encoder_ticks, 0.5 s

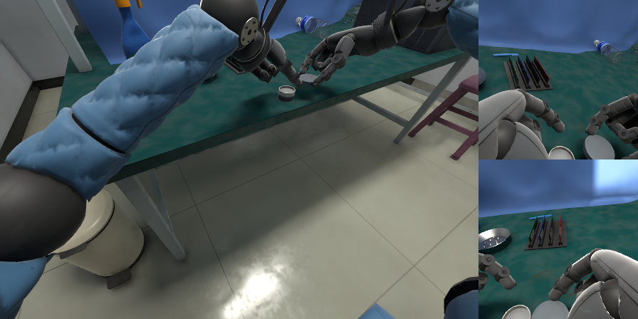R joints 7 91 39 104 108 -59 45, 636 -417 50, 10 66 -74, 96 -26 -10, 27, tips 17 14 123, 26 71 125, 6 44 70, -13 41 62. L joints 113 -23 -60 61 50 -64 89, 635 -334 67, -19 -73 -66, -98 15 11, 41, tips 17 -7 124, 27 -85 125, 6 -44 75, -13 -40 67. Torso joints 7. Camera 313 -41 243, 60 -33 -73, -48 -88 0
2123,3083,2497,3229,3275,1374,2555,27,17,14,123,26,71,125,6,44,70,-13,41,62,3337,1783,1360,2739,2615,1318,3063,41,17,-7,124,27,-85,125,6,-44,75,-13,-40,67,7

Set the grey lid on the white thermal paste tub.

2123,3083,2497,3229,3274,1374,2555,12,17,19,123,26,66,124,6,44,70,-13,41,62,3362,1786,1287,2689,2673,1387,3061,28,17,-14,124,27,-78,125,6,-44,74,-13,-40,66,7
